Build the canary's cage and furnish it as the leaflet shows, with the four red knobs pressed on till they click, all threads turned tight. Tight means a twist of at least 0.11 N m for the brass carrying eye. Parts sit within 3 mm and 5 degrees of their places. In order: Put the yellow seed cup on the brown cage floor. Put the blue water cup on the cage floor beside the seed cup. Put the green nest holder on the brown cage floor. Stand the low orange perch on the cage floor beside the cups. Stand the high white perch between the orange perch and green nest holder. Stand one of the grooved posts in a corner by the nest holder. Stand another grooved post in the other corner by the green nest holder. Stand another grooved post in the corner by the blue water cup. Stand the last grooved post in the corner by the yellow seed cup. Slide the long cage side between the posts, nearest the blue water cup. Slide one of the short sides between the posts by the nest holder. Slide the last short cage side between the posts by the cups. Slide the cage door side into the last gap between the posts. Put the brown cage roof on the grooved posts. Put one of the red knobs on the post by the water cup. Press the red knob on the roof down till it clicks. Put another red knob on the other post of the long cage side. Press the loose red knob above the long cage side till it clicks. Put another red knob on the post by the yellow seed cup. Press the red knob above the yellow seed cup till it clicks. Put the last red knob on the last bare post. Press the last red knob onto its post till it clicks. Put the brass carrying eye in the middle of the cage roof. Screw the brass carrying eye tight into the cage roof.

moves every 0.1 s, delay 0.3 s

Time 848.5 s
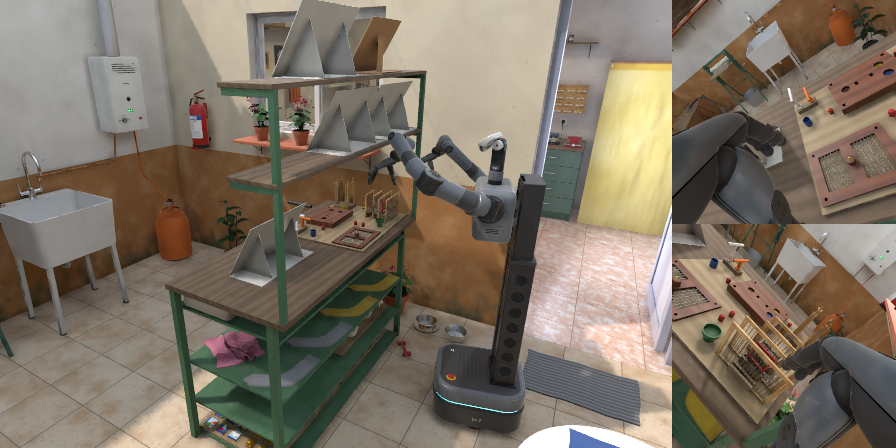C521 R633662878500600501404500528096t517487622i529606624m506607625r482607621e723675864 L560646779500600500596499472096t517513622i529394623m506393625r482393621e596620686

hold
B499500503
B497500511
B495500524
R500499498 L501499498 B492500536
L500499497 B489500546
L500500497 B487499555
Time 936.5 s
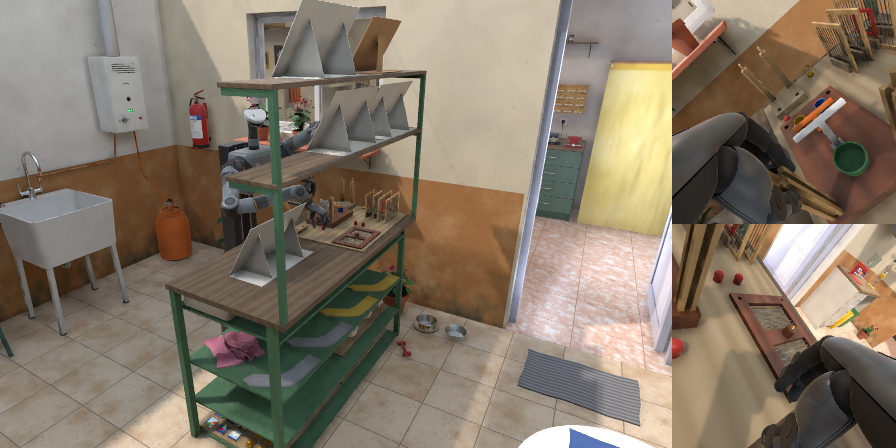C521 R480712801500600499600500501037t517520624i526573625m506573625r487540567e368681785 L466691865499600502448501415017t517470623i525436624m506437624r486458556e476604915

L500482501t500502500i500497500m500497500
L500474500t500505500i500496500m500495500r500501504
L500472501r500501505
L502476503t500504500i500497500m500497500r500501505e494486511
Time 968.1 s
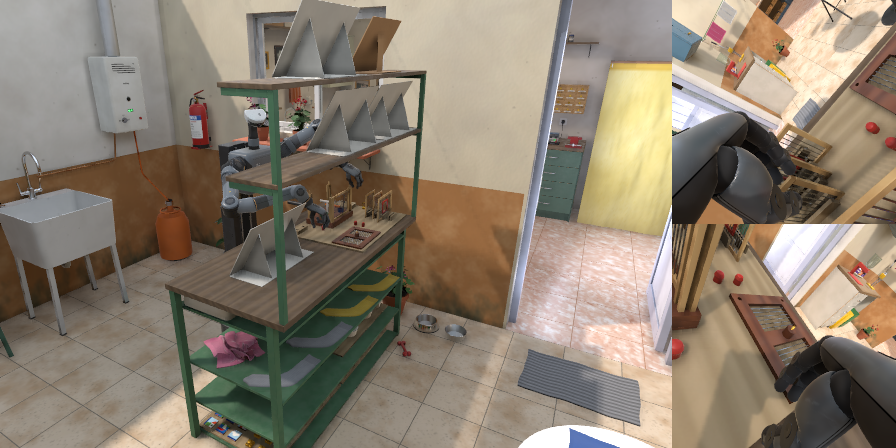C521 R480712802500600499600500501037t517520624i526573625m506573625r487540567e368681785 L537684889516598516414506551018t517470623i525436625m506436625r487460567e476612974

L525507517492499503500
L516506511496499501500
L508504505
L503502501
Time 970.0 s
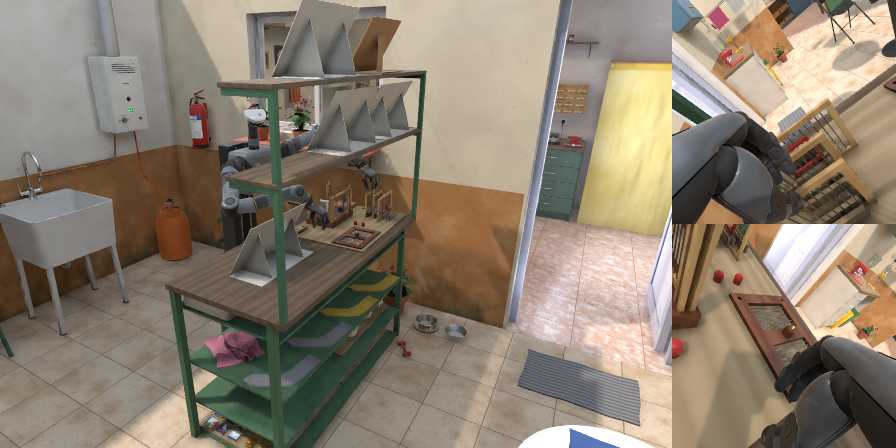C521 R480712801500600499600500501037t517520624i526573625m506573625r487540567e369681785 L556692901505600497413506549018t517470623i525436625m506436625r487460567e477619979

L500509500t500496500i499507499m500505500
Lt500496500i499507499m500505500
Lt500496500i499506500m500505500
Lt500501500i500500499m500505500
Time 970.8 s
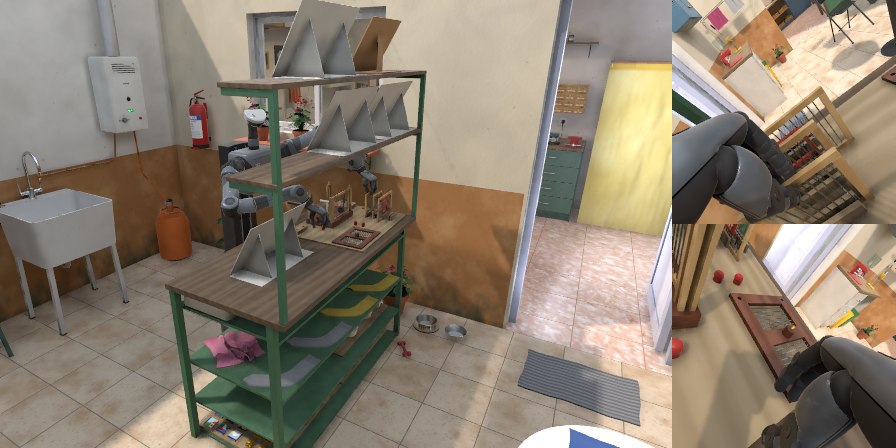C521 R480712801500600499600500501037t517520624i526573625m506573625r487540567e369681785 L557697901506600497413507549003t517465624i524446625m506446625r487460567e478620977

L499474500r500500497
L499469500500499500500t504476490r500500497
L497465497500494500500
L494463494500490500500r500500497
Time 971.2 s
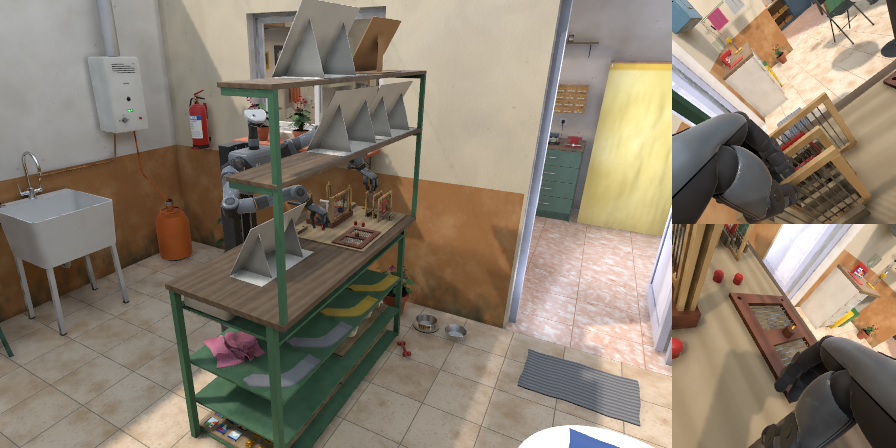C521 R480712801500600499600500501037t517520624i526573625m506573625r487540567e369681785 L557689901506600496413507549000t516462623i524446624m506446624r487460563e477619979

L490463490500486500500
L486464486500483500500e498482490
L483466483501482500500r500499498e499480485
L480468481501482500500e500480482
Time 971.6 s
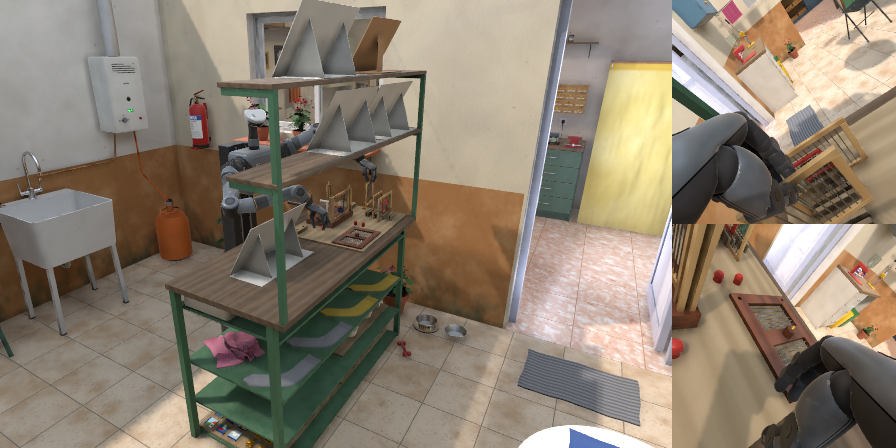C521 R480712801500600499600500501037t517520624i526573625m506573625r487540567e369681785 L554675899506600497407507536000t516462623i524446624m506446624r487460560e475615979

L479470479500481500500
L478472478500481500500r500499499
L476475478501482501500
L474476477501482501500
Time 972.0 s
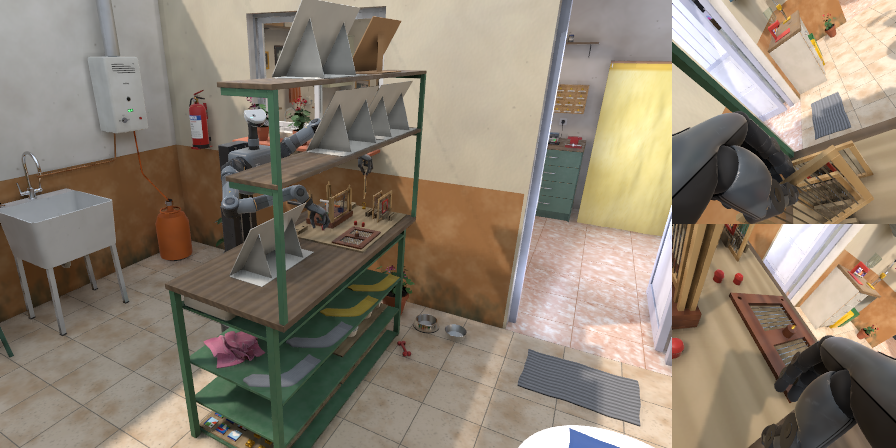C521 R480712801500600499600500501037t517520624i526573625m506573625r487540567e369681785 L545659890507600499400507505000t516462623i524446624m506446624r487459558e474606972

L472478476501482500500r500499499
L471481477500482500500
L469485477500481500500
L466490479501482501500
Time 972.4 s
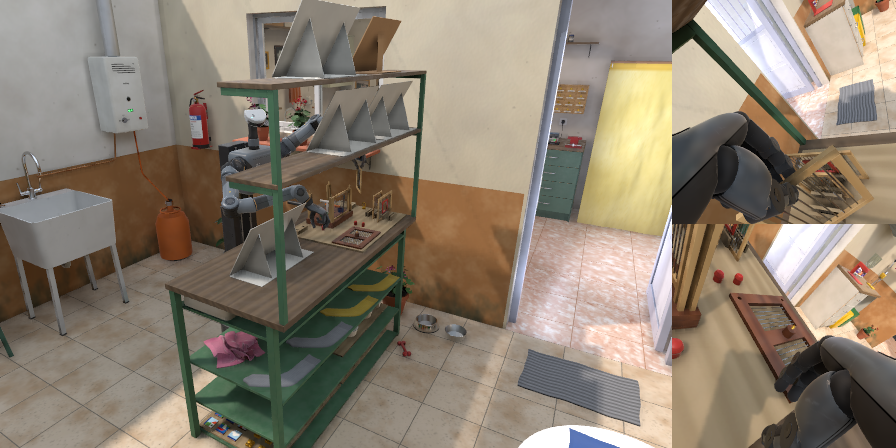C521 R480712801500600499600500501037t517520624i526573625m506573625r487540567e369681785 L535650882507600501402507481000t516462623i524446624m506446624r487458557e475598960

L464493480501482501500e493486467
L463496481500482500500
L463497482500482500500
L463498483500482501500
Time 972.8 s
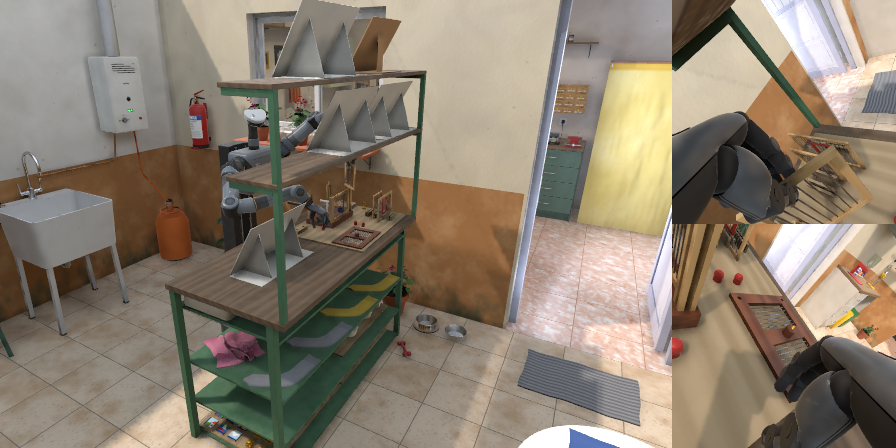C521 R480712801500600499600500501037t517520624i526573625m506573625r487540567e369681785 L518645872506600503413507451000t516462623i524446624m506446624r486457557e473592946

L462498484500482501500e487489468
L463499485500482501500e479485468
L463498485500482500500e479488469
L464498485500483500500e480492472
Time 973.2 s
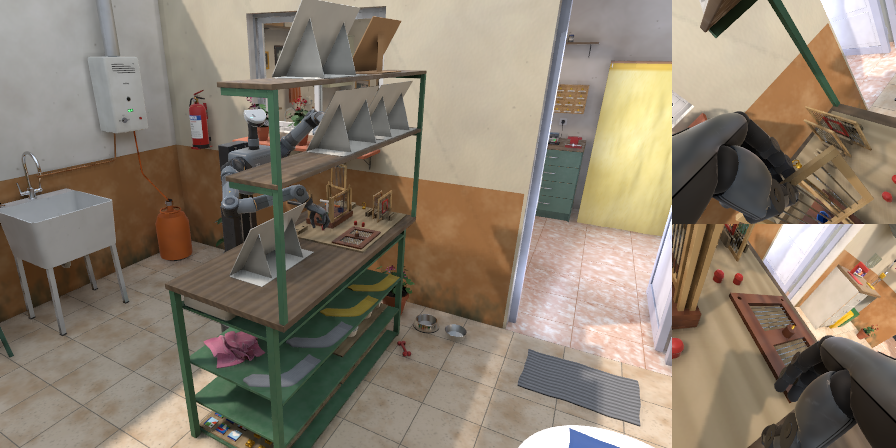C521 R480712801500600499600500501037t517520624i526573625m506573625r487540567e369681785 L504644865505600504427507432000t516462623i524446624m506446624r486457557e468588933

L468498487500487501500e482493476
L473499489500490501500e487496482
L480501492500494501500
L486502495
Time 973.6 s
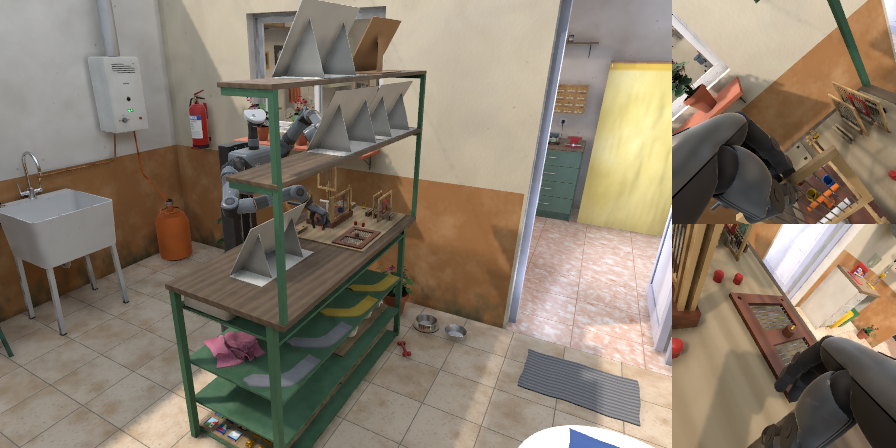C521 R480712801500600499600500501037t517520624i526573625m506573625r487540567e369681785 L488643859504600506446507416000t516462623i524446624m506446624r486457557e459584921

L493501498
L498500500500500500500
L500500500
hold
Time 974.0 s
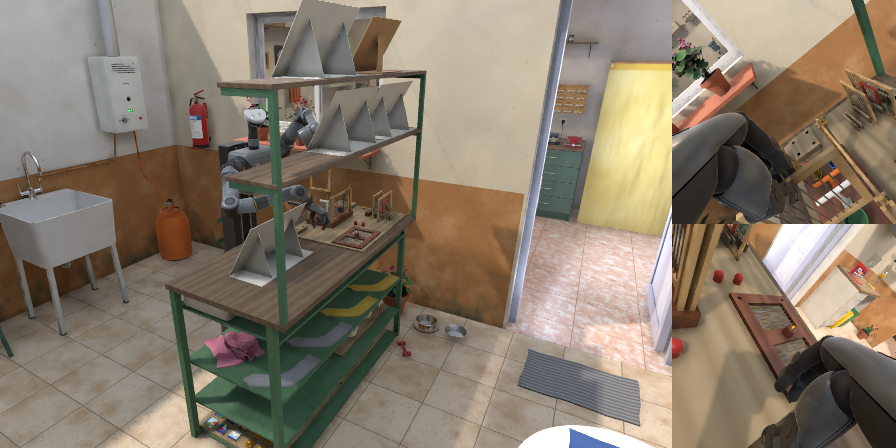C521 R480712801500600499600500501037t517520624i526573625m506573625r487540567e368681785 L481644856504600506451507413000t516462623i524446624m506446624r486457557e457583917

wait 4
L501500501
hold
hold
hold
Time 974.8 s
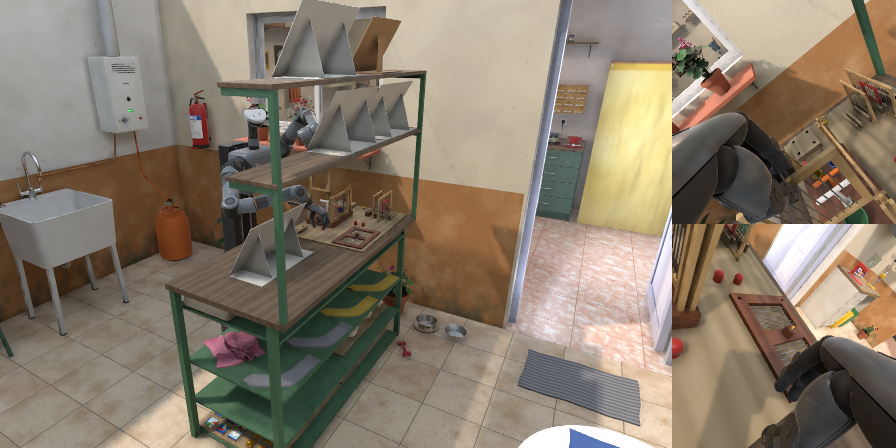C521 R480712801500600499600500501037t517520624i526573625m506573625r487540567e369681785 L481644856504600506451507413000t516462623i524446624m506446624r486457557e457583917

L499500500
L499502499500501499500
L500504499500501498500
L500505499
L500506500
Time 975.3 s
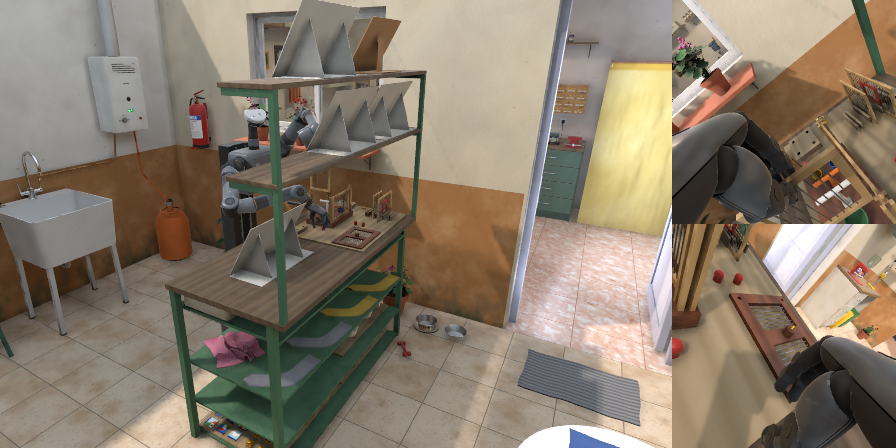C521 R480712801500600499600500501037t517520624i526573625m506573625r487540567e368681785 L481644856504600506450507413000t516462623i524446624m506446624r486457557e457584917

L500506500
L500505500
L500505500
L499505501
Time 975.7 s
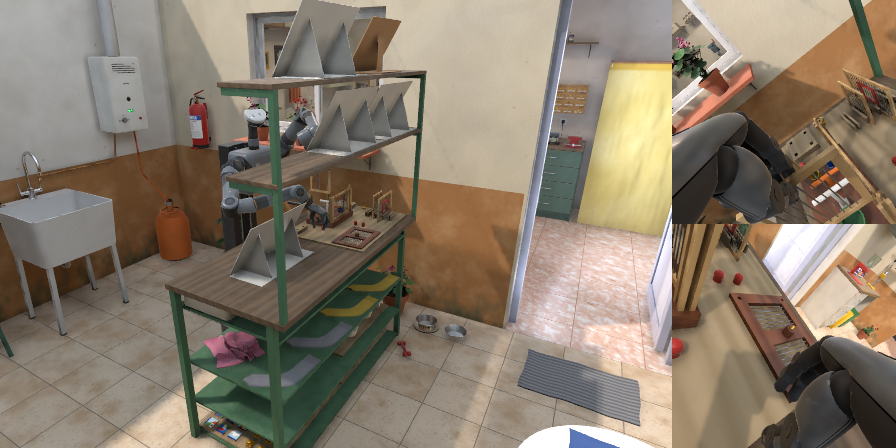C521 R480712801500600499600500501037t517520624i526573625m506573625r487540567e368681785 L482647856505600506450508414000t516462623i524446624m506446624r486457557e457584916

L499505501
L500505500
L500505500
L500506500
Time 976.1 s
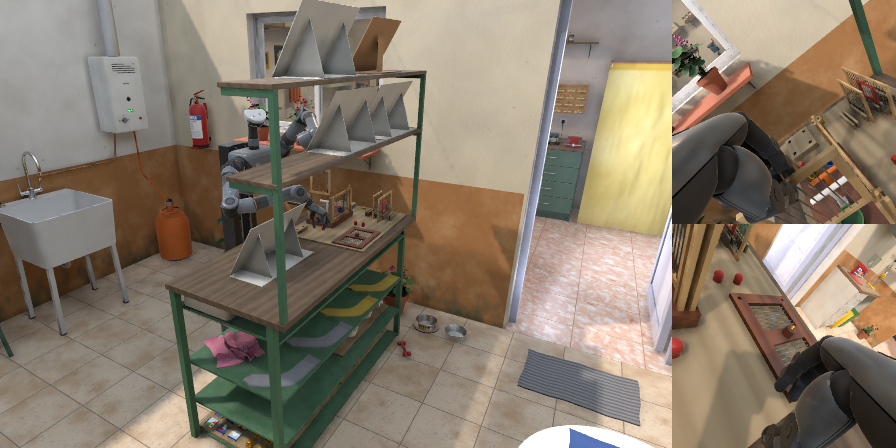C521 R480712801500600499600500501037t517520624i526573625m506573625r487540567e368681785 L481649856506600506450508414000t516462623i524446624m506446624r486457557e458585916

L500506500
L500505500
L500505500
L500504501
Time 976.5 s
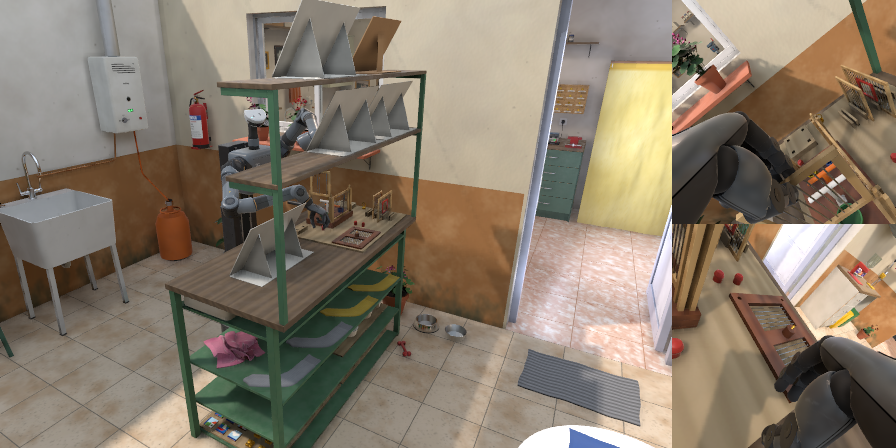C521 R480712801500600499600500501037t517520624i526573625m506573625r487540567e368681785 L481652856505600506450508414000t516462623i524446624m506446624r486457557e459585916

hold
hold
hold
L500507500
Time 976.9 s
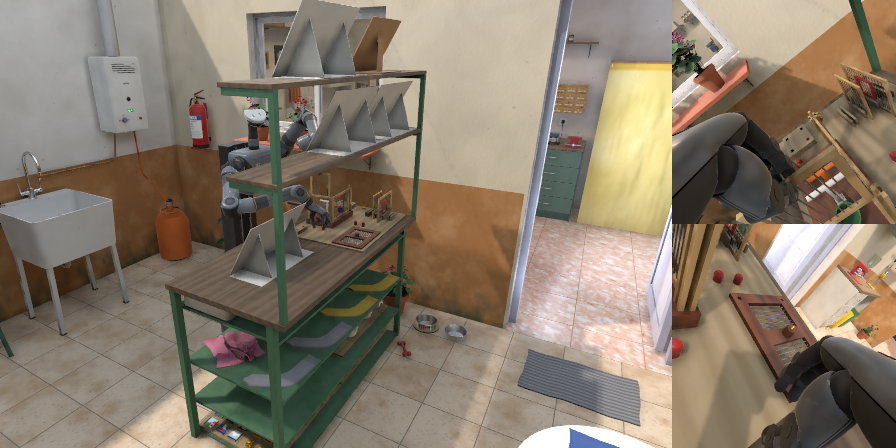C521 R480712801500600499600500501037t517520624i526573625m506573625r487540567e368681785 L482654856505600506450508414000t516462623i524446624m506446624r486457557e459586915

L500515500500501500500
L500524500e502505494
L500530500
L500533500
L500533500
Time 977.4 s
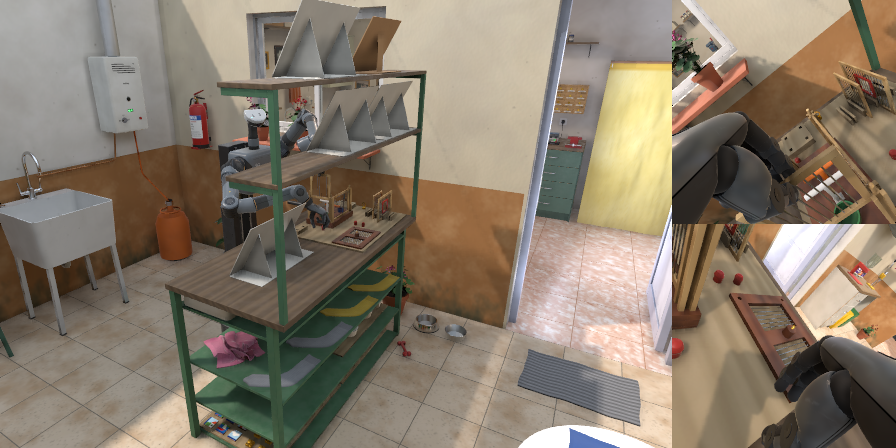C521 R480712801500600499600500501037t517520624i526573625m506573625r487540567e368681785 L482658856506600506450508414000t516462623i524446624m506446624r486457557e460587914

L500534500
L500534500
L499531500
L499527500e503509491
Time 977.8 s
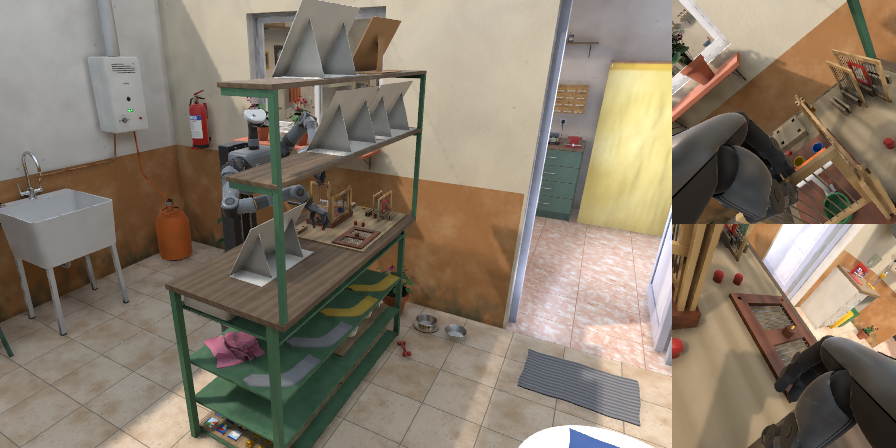C521 R480712801500600499600500501037t517520624i526573625m506573625r487540567e369681785 L482673856506600506450508414000t516462623i524446624m506446624r486457557e463592910

L500521500e501506493
L500514500t503482493i499511496m500508496
Lt501494498i500504499m500503499
Lt500501500i500499500m500499500
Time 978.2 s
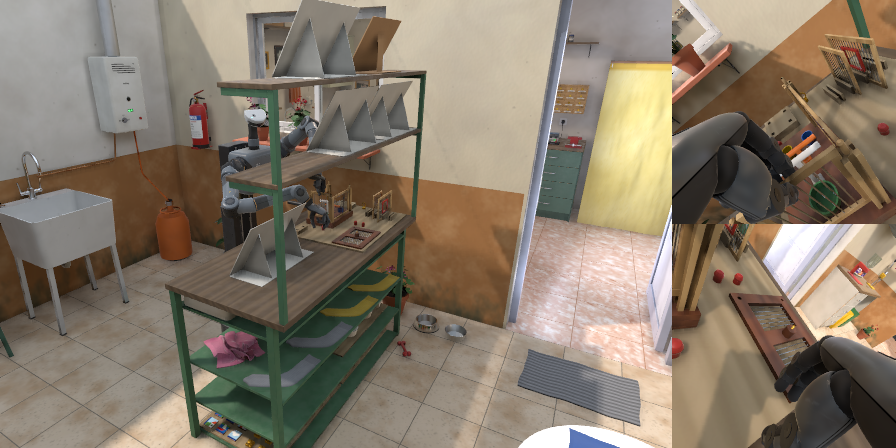C521 R480712801500600499600500501037t517520624i526573625m506573625r487540567e369681785 L482687856506600506450508414000t516462623i524446624m506446624r486457557e465597906

Lt500501500i500499500m500499500
L500498501t500501500i500498500m500498500
L500491501t500502500i500498500m500498500
L500481500500501500500t500505500i501493500m500493500r500501502
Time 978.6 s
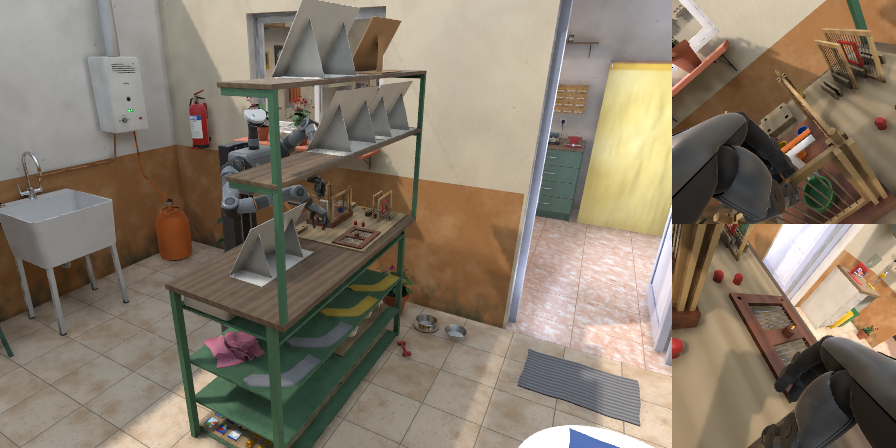C521 R480712801500600499600500501037t517520624i526573625m506573625r487540567e368681785 L481689856506600506450508414003t516464623i524444625m506445625r486457557e465598905

L503473502500503500500t500506500r500501505
L508469504500506500500t500503500r500501505
L515470507500510500500t500501500r500501506
L521475511500514500500r500501505
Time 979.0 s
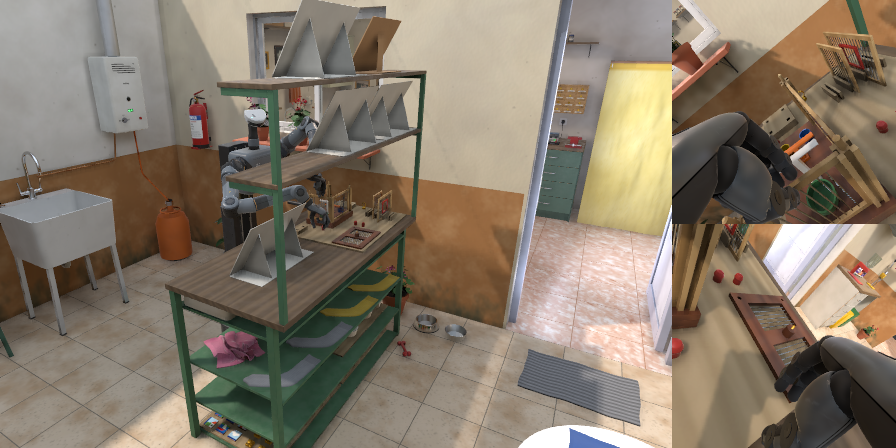C521 R480712801500600499600500501037t517520624i526573625m506573625r487540567e368681785 L482681856506600506448508415014t516469623i525438625m506439624r487458559e464594909

L528481514500517500500r500501504
L533487516500518500500e503491531
L535494517500518500500r500500501
L535500517500519500500r500500501
